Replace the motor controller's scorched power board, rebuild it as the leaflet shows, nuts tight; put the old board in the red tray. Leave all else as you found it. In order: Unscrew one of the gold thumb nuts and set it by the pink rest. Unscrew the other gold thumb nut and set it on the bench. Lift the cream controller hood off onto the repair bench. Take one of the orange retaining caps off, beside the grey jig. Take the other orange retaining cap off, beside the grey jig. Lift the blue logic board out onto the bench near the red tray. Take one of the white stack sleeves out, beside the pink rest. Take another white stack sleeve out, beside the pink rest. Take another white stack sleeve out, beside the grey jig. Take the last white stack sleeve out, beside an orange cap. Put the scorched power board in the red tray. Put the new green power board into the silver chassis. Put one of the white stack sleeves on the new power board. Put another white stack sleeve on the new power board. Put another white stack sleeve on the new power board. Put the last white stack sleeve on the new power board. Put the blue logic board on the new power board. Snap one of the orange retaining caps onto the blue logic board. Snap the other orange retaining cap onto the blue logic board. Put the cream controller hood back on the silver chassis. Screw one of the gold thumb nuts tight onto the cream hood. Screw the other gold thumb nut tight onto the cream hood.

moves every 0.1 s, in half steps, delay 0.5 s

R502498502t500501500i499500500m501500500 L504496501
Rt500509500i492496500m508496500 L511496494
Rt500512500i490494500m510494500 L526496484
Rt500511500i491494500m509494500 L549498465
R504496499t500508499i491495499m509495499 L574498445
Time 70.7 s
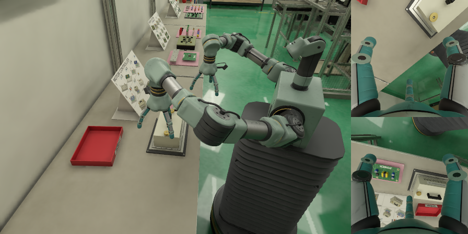C538 R545655517500600500459500409142t500418647i571541647m429541647e590611569 L488646425500600500541500591142t500582647i571459647m429459647e531602371

Rt500506500i491495500m509495500 L592498430
Rt500505500i491495500m509495500 L603496422
Rt500506500i490494500m510494500 L606496419
Rt500507500i490494500m510494500 L608498419
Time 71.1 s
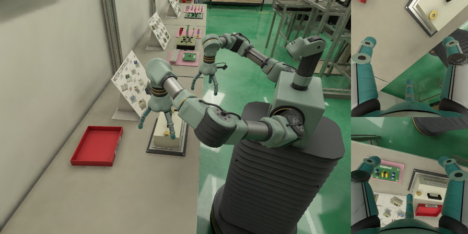C538 R545655517500600500459500409127t500428647i562536647m438536647e590611569 L490646423500600500541500591142t500582647i571459647m429459647e531602369

Rt500508500i490494500m510494500 L606498419
Rt500508500i490494500m510494500 L605498422
Rt500508500i490494500m510494500 L590498432
Rt500508500i490494500m510494500 L572498447
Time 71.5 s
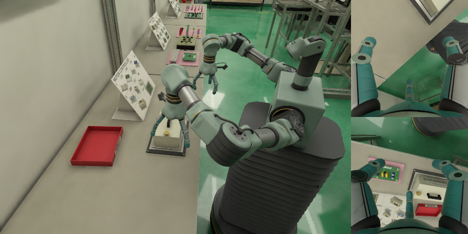C538 R545655517500600500459500409105t500437647i551530647m449530647e590611569 L504646412499600500541500591142t500582647i571459647m429459647e539605355

Rt500509500i489494500m511494500 L547496468
Rt500512500i489494500m511494500
Rt500512500i495497500m505497500 L510496496
Rt500512500i495497500m505497500
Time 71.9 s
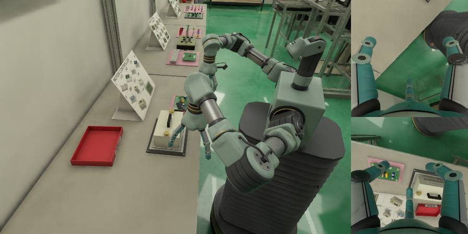C538 R545655517500600500459500409080t500446647i539523647m461523647e590611569 L522646398499600501541500591142t500582647i571459647m429459647e550611340

Rt500512500
Rt500510497i485491494m515491494
Rt500503500i499499500m501499500
Rt500501501
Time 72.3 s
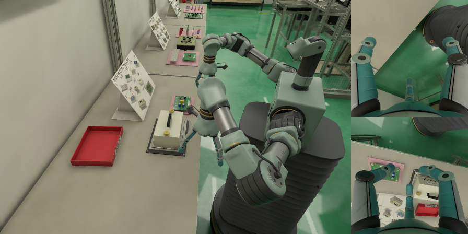C538 R545655517500600500459500409053t500459647i527516647m473516647e590611569 L529646392500600500541500591142t500582647i571459647m429459647e556616334

R506496501t500500501 L504496501
L506494501
hold
hold
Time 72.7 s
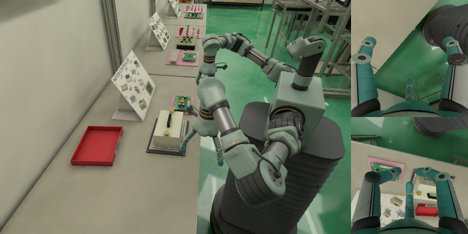C538 R545655517500600500459500409029t500473645i518510645m482510645e590611569 L529646392500600500541500591142t500582647i571459647m429459647e556616334

hold
hold
R504494501 L502494502
R504482501e498486500 L502480502e498482502
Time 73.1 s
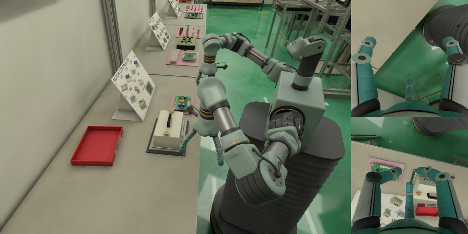C538 R546655517500600500459500409037t500473646i523513647m477513647e590611569 L529646392500600500541500591142t500582647i571459647m429459647e556616334

R504462501e498466500 L502462502e498464502
R502444502e498448498 L504444501e498446502
R502436502e500440498 L504436499e498440502
R504436501e500442498 L504436499e498440502
R504444499e498448498 L502442500e498444502
R502460500e496462501 L502458502e498456500
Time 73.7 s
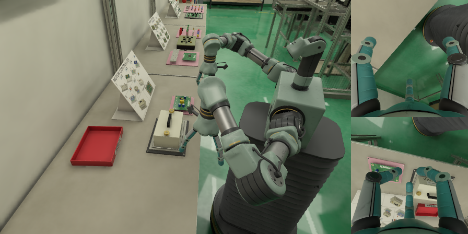C538 R546654517500600500459500409037t500473646i523513647m477513647e591610569 L529645392500600500541500591142t500582647i571459647m429459647e556615334

hold
R502494502
hold
hold
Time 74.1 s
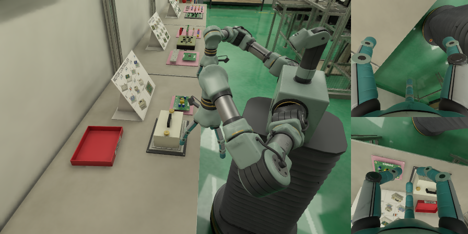C538 R546644517500600500459500409037t500473646i523513647m477513647e591601569 L529635392500600500541500591142t500582647i571459647m429459647e556606334

hold
hold
hold
B502502507
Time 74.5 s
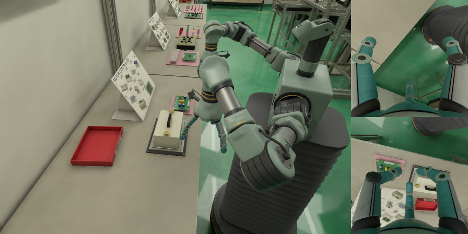C538 R546640517500600500459500409037t500473646i523513647m477513647e590596569 L529630392500600500541500591142t500582647i571459647m429459647e556600334

B505507520
B510513536
B514518549
B517522561
B518525570
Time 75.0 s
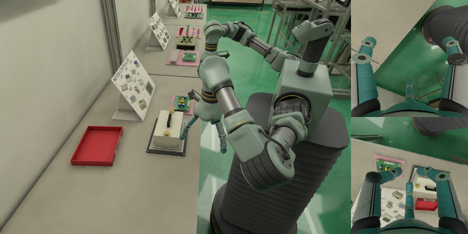C538 R546640517500600500459500409037t500473646i523513647m477513647e591596569 L529630392500600500541500591142t500582647i571459647m429459647e556601334

B519526575
B519527576
B519526574
B517524568
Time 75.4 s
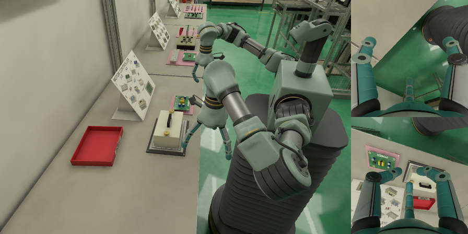C538 R536640507500600500467500406037t500473646i523513647m477513647e575596562 L531630381500600500533500595142t500582647i571459647m429459647e561600325

B515520558
B512516545
B509511531
B504506516
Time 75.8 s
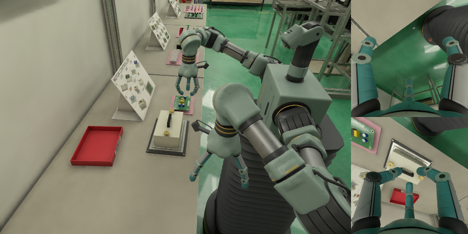C538 R515640477500600500487500401037t500473646i523513647m477513647e543596540 L536631353500600500512500599142t500582647i571459647m429459647e579601305

hold
hold
hold
hold
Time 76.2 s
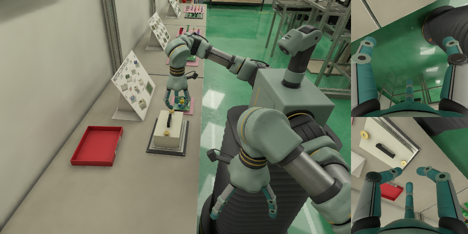C538 R504640450500600501504500400037t500473646i523513647m477513647e521596517 L545631331500600501495499600142t500582647i571459647m429459647e595600291

hold
hold
hold
hold
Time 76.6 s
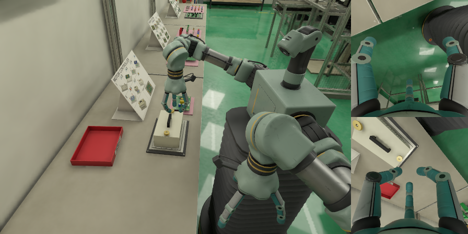C538 R503640446500600500507500400037t500473646i523513647m477513647e517596513 L548630328500600500493500600142t500582647i571459647m429459647e598600289

R501500520500506500500
R500504536500514500500
R498512563500526500500
R498516584500534500500
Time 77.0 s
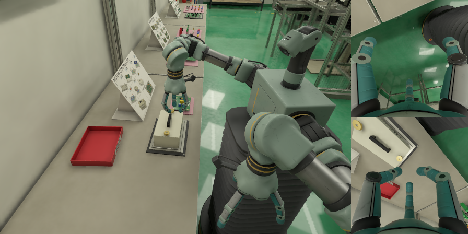C538 R502640445500600500507500400037t500473646i523513647m477513647e517596513 L547631328500600500493500600142t500582647i571459647m429459647e598601289

R496520600500540500500
R495522604500542500500
R495528604500544500500
R497532602500544500500
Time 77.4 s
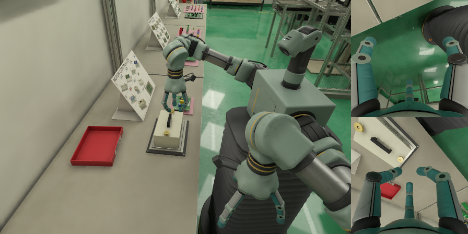C538 R502640448500600500504500400037t500473646i523513647m477513647e518596515 L547630328500600500493500600142t500582647i571459647m429459647e598600289

R496538598500544500500 L502498500
R496544596500544500500
R495552592500544500500
R497558590500544500500
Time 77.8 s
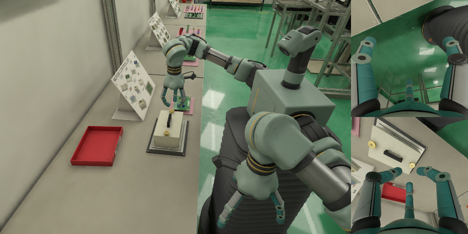C538 R501643462500600500483500401037t500473646i523513647m477513647e522600528 L547630328500600500493500600142t500582647i571459647m429459647e598600289

R498562584500542502500
R499564577502540502500
R498556563502534500500
R500544547500526500500
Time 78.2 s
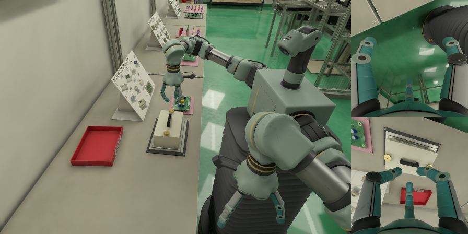C538 R500650479500600500458500409037t500473646i523513647m477513647e530606541 L547630328500600500493500600142t500582647i571459647m429459647e598601289

R498526527500516500500
hold
hold
hold
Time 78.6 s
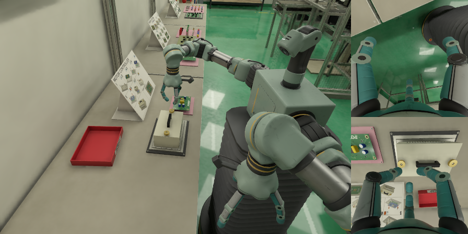C538 R499660493500600500437499422037t500473646i523513647m477513647e538614552 L547630328500600500493500600142t500582647i571459647m429459647e598601289

hold
hold
hold
hold
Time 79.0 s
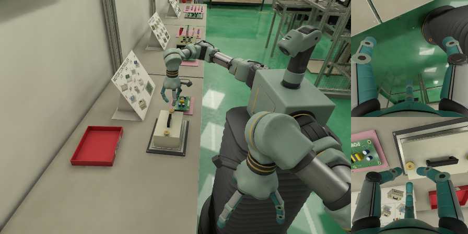C538 R499667499500600500428500431037t500473646i523513647m477513647e541618555 L547630328500600500493500600142t500582647i571459647m429459647e598601289

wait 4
R502498500
hold
hold
hold
R502500502500498500500
R502516500
R500534500
R500556500
R500566500
R502562500
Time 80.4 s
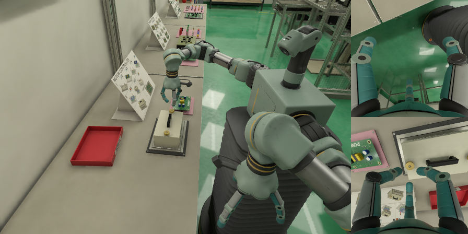C538 R499667499500600500428500431037t500473646i523513647m477513647e541618555 L547630328500600500493500600142t500582647i571459647m429459647e598601289

R502548500
R502526502
hold
hold
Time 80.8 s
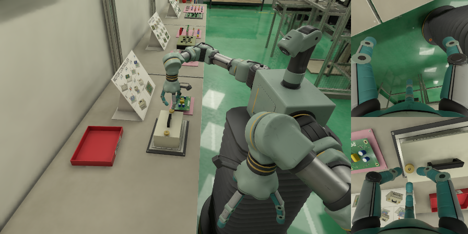C538 R499673499500600500429500430037t500473646i523513647m477513647e541621555 L547630328500600500493500600142t500582647i571459647m429459647e598601289

R502498500
hold
hold
Rt500508500i495497500m505497500
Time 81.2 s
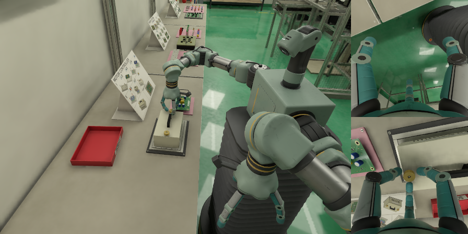C538 R499681499500600500429500430037t500473646i523513647m477513647e541626555 L547630328500600500493500600142t500582647i571459647m429459647e598601289

R502498502t500509500
Rt500505500i495497499m505497499
Rt500501500
Rt500505497i492496496m508496496
Rt500514493i483490490m518490490
Rt500521489i474485483m526485483
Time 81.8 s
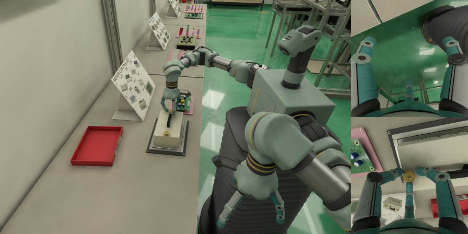C538 R499681499500600500429500430031t500477646i521512647m479512647e541626555 L547630328500600500493500600142t500582647i571459647m429459647e598601289

Rt500521488i474485482m526485482
R502496500500476500500t500521489i475485483m525486483
R502496500500432500500
R502496500500390500500
R502496500498368502500
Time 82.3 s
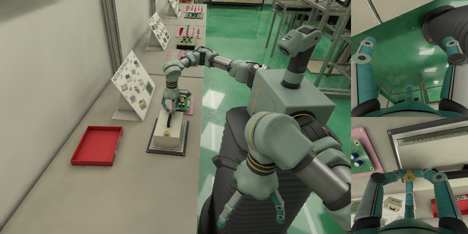C538 R499681499500600500429500430021t500481646i516509645m484509646e541626555 L547630328500600500493500600142t500582647i571459647m429459647e598601289

R502496500498360500500
R502496500500360500500
R502496500500358500500
R502496500500358502500e497474496
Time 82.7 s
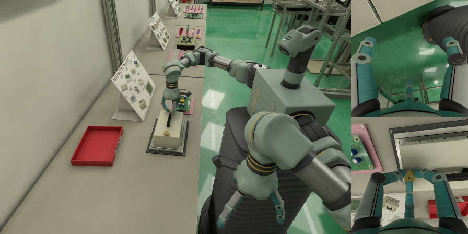C538 R499681499500600500438500422020t500482645i515509645m484509645e541626555 L547630328500600500493500600142t500582647i571459647m429459647e598601289

R502496500500358500500
R502496500500360500500
R502496500500360500500
R502496500500360500500
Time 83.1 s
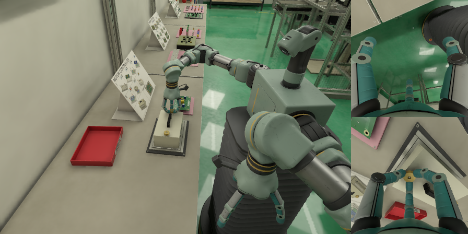C538 R499681499500600500511500401020t500482645i515509645m484509645e541622555 L547630328500600500493500600142t500582647i571459647m429459647e598601289

R502496500500358500500
R502496500500358500500
R502496500500358500500
R502496500498358500500e499476496
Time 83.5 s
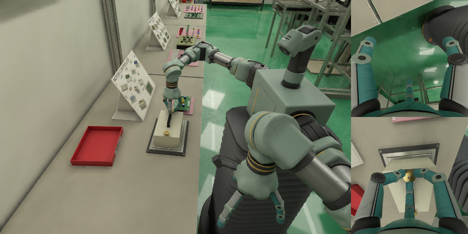C538 R499681499500600500581500441020t500482645i516509645m484509645e541618555 L547630328500600500493500600142t500582647i571459647m429459647e598601289

R502496500498358500500
R502496500500360500500
R502496500500360502500
R502496500500360502500
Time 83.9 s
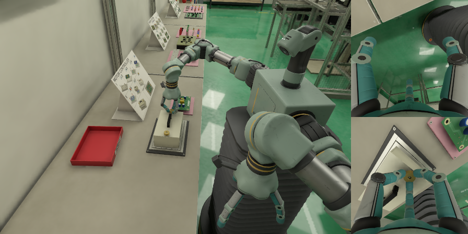C538 R499681499500600500598500519020t500482645i516509645m484509645e541615555 L547630328500600500493500600142t500582647i571459647m429459647e598601289

R502496500500358500500
R502496500500358500500
R502498502500358500500
R502496502500360500500
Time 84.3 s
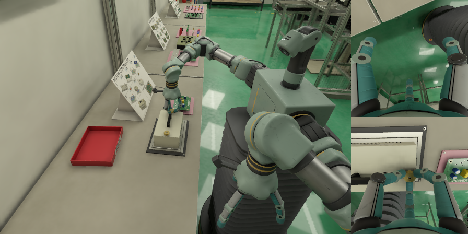C538 R498681499500600500553500585020t500482645i515509645m484509645e541611554 L547630328500600500493500600142t500582647i571459647m429459647e598601289

R502498502500360500500e497478492
R502498500500360500500
R502498500500382500500
R502498500500426500500
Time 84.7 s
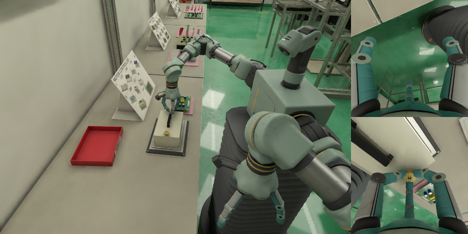C538 R499681499500600500474500597020t500482645i515509645m484509645e541609554 L547630328500600500493500600142t500582647i571459647m429459647e598601289

hold
hold
hold
hold
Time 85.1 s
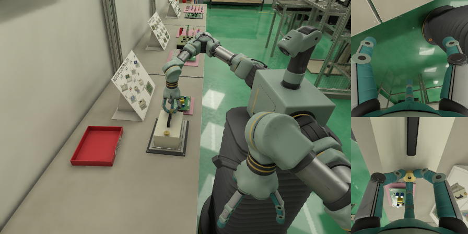C538 R499681499500600500412500547020t500482645i515509645m484509645e541606553 L547630328500600500493500600142t500582647i571459647m429459647e598601289

R502496502t500510495i487492493m514492493
Rt500501500i499500500m501500500
R502496502500502500500t500499500i501501500m499501500
R502496500500510500500t500498500i502501500m498501500
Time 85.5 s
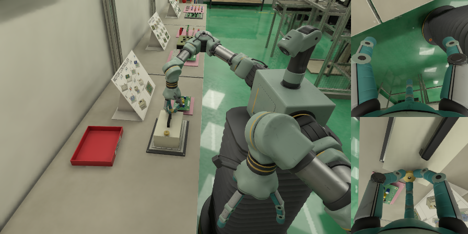C538 R499681499500600500401500517020t500482645i515509645m484509645e541604553 L547630328500600500493500600142t500582647i571459647m429459647e598601289

R502498500500548500500t500497499i502501499m497501499
R502498500500592500500t500495500i504502500m496502500
R502498502500624500500t500495501i504503501m496502501
R502498502500636500500t500496501i504502501m497502501
R502498502500640502500
R502498502500640500500m499501500
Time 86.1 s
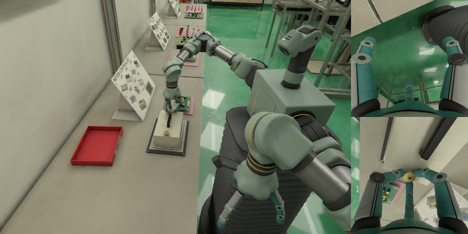C538 R499681499500600500402500520025t500480646i518510646m482511646e541604553 L547630328500600500493500600142t500582647i571459647m429459647e598601289

R502498502500640500500t500499500
R502498502500640500500e496514499
R502498502500642500500
R502498500500642502500
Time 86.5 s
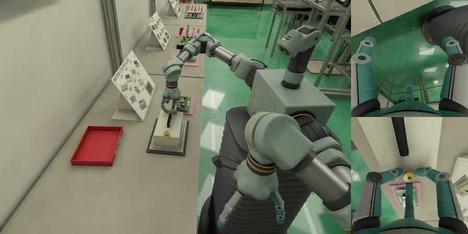C538 R499681499500600500437500578035t500474646i522513646m478513646e541607553 L547630328500600500493500600142t500582647i571459647m429459647e598601289

R502498502500640500500
R502498500500640500500
R502496502500640500500
R502498502500640500500
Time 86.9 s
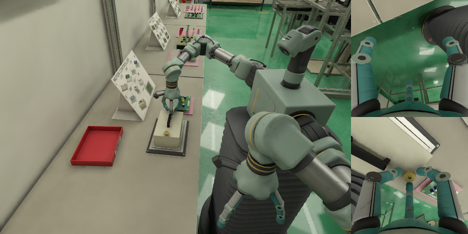C538 R499681499500600500513500599037t500473646i523513646m477513646e541610554 L547630328500600500493500600142t500582647i571459647m429459647e598601289

R502498502500640500500
R502498500500640500500e498516500
R502498500500642500500
R502498500500642500500
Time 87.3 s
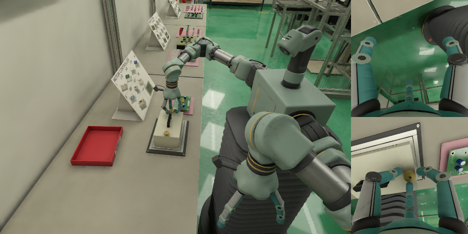C538 R499681499500600500582500558037t500473646i523513646m477513646e541613555 L547630328500600500493500600142t500582647i571459647m429459647e598601289

R502498502500640500500
R502498502500640500500
R502498500500640500500m498500500
R502498500500640500500
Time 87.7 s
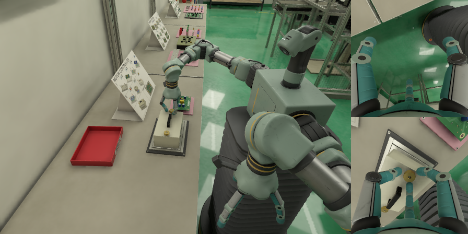C538 R499681499500600500598500480037t500473646i523513646m477513646e541616555 L547630328500600500493500600142t500582647i571459647m429459647e598601289

R502498500500640500500e495516497
R502498502500640500500
R502498502500642500500
R502498502500634500500
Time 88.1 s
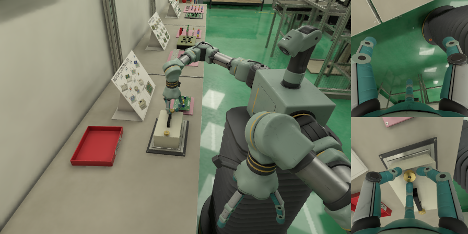C538 R499681499500600500552500415037t500473646i523513646m477513646e541619555 L547630328500600500493500600142t500582647i571459647m429459647e598601289

R502498500500596500500
hold
hold
hold
